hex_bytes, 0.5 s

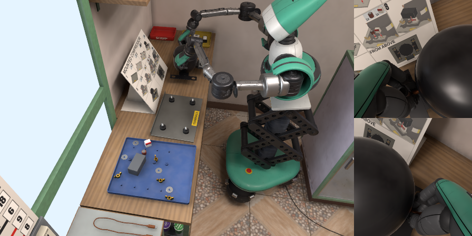R 62 950 1478, 26 93 -28, -96 28 7, 0, tips 16 47 122, 25 54 127, 5 38 120, -10 43 56, -22 42 51. L 48 937 1295, 28 93 23, 96 -27 -9, 0, tips 16 -49 121, 25 -54 126, 5 -38 119, -10 -43 56, -22 -42 51. Base. Camera 1848, 0 73 69, 100 0 0

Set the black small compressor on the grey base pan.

9407C8759800800800FFF80080080080080080080080080080080080080080080073D8446CA800800800FF6800800800800800800800800800800800800800800800800800800
